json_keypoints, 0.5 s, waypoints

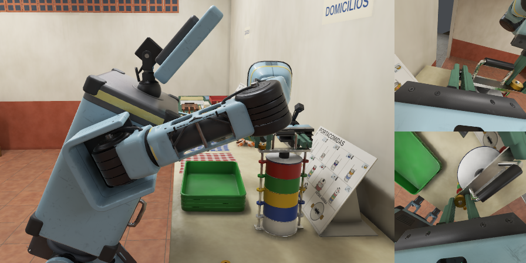R 458 -14 295, 0 0 -100, 84 -54 0, 25. L 596 -16 296, 0 -100 -9, -100 0 0, 7. Base. Camera 189 -928 580, 7 97 -25, 100 -7 0
{"right": {"points": [458.0, -14.0, 414.7, 438.7, -1.9, 294.7, 476.6, -26.2, 294.6]}, "left": {"points": [595.7, 103.7, 305.9, 582.0, -15.8, 295.6, 609.1, -15.9, 295.6]}, "base": [0.0, 0.0, 0.000]}

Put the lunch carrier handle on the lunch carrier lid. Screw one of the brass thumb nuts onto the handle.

{"right": {"points": [457.8, -14.3, 412.7, 455.8, 3.6, 292.7, 459.4, -31.8, 292.6]}, "left": {"points": [596.3, 103.8, 305.8, 584.2, -15.7, 295.6, 608.6, -15.7, 295.6]}, "base": [-0.1, 0.0, 0.000]}
